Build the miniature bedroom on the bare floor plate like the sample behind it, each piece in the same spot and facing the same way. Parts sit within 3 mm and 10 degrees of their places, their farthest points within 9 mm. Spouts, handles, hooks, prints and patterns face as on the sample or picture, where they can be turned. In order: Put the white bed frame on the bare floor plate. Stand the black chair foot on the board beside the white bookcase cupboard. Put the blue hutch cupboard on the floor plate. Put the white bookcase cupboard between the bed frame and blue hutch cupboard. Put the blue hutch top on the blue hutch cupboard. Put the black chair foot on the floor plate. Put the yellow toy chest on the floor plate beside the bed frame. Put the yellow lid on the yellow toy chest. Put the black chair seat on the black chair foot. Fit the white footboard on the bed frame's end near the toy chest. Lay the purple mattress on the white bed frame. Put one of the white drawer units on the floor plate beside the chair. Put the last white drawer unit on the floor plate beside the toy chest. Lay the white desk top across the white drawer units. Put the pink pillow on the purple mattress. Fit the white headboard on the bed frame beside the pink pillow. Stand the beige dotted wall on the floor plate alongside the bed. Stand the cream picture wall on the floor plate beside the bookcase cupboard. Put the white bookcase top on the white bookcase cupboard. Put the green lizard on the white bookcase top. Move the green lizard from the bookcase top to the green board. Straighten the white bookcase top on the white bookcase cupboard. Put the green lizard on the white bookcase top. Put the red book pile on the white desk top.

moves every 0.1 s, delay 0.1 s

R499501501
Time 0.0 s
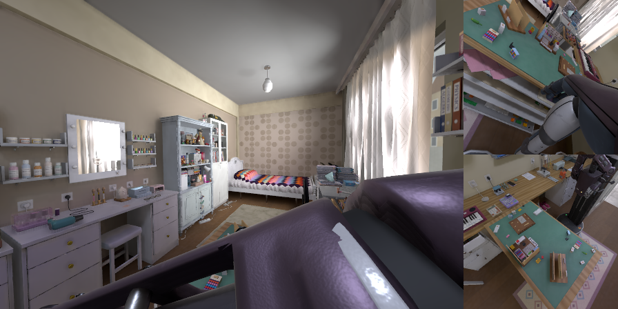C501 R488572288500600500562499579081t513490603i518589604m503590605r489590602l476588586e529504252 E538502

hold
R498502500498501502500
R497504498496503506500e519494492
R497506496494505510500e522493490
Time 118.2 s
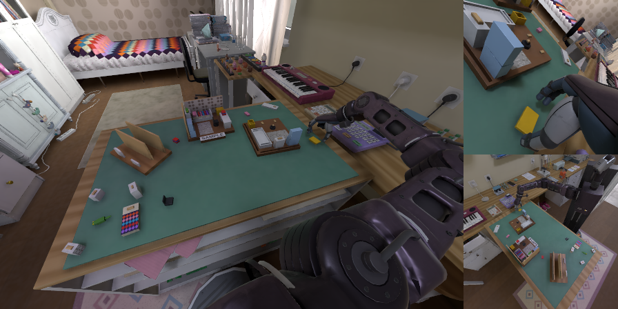C546 R590601376499600500449500586055t513506604i520573606m505573605r491533555l482533550e597556288 E462546

hold
hold
hold
R497508497500500499500
R498515496
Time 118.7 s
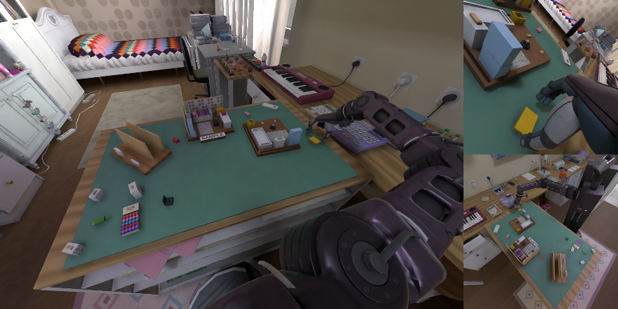C546 R590601376499600500449500586055t513506604i520573606m505573605r491533555l482533550e597556288 E462546

R498517496
R497514497
R496508497
hold
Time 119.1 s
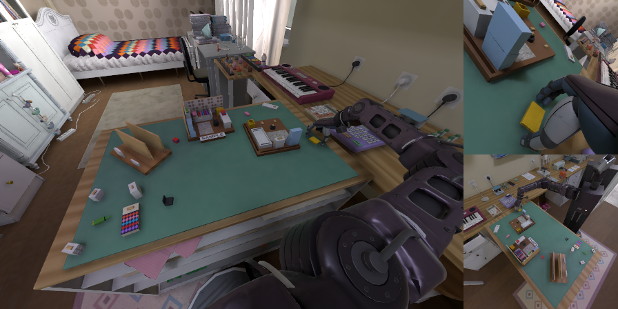C546 R591607376500600500449500586055t513506604i520573606m505573605r491533555l482533550e597557288 E462546

hold
hold
Rt500506500i500496500m500495500
hold
Rm500495500
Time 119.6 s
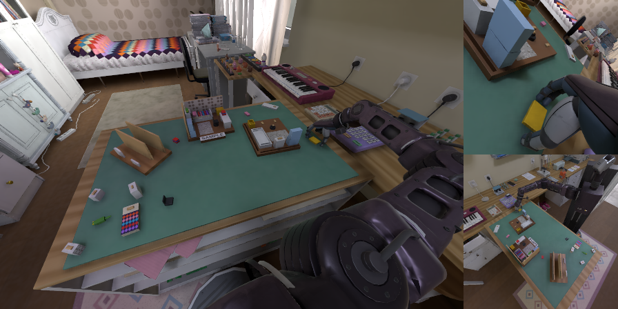C546 R591608376500600500449500586051t513508604i520571606m505571605r491533555l482533550e597557288 E462546

Rt500505500i500496500m500495500
Rt500504500i500496500m500495500
Rt500504500i500495500m500495500
Rt500504500i500494500m500495500
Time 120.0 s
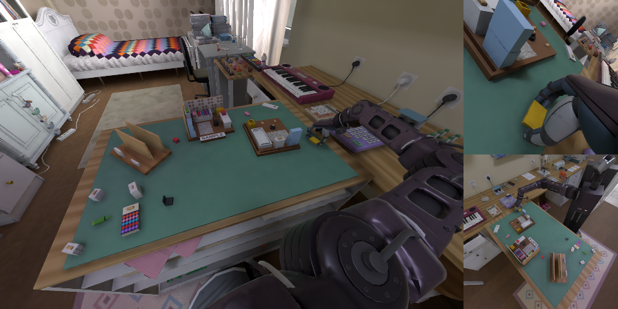C546 R591608376500600500449500586039t513514604i520566606m505564605r491533555l482533550e597557288 E462546

Rt500499500i500494500m500500501
Ri500494500m500501500
Rt500505499i499498499m500498499
Rt501513498i499497499m500495498r500501498l501500498
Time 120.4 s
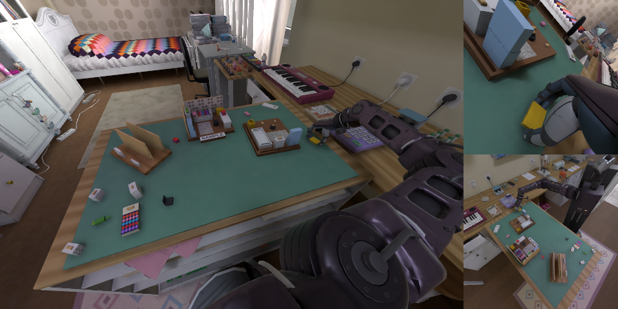C546 R591608376500600500449500586038t513512605i521561606m505564606r491533555l482533550e597557288 E462546

Rt501517497i499495498m500493498r500500497
R496496497t501514498
R496489497t501514498i499492499m500493499r500500498l501500498
R496488497r500500498
